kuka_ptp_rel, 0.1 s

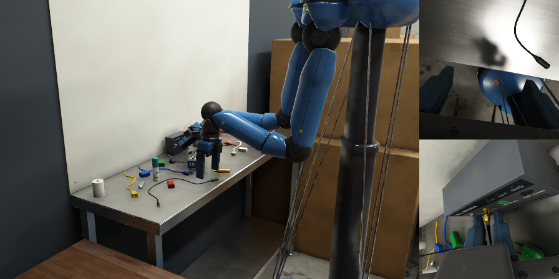R joints 20 3 89 38 -49 6, 607 -299 49, 79 21 -58, -32 -67 -67, 14. L joints -15 2 113 1 -110 170, 438 119 81, 7 -3 -100, -42 -91 0, 94. Torso joints 802. Base. Camera 277 1482 606, 11 -95 -28, -99 -11 0

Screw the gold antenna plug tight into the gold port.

R: PTP_REL {A1 -3.09, A2 0.76, A3 1.16, A4 -10.55, A5 -2.72, A6 3.87}
L: PTP_REL {A1 -0.05, A2 0.02, A3 -0.02, A4 -0.02, A5 -0.01, A6 0.04}
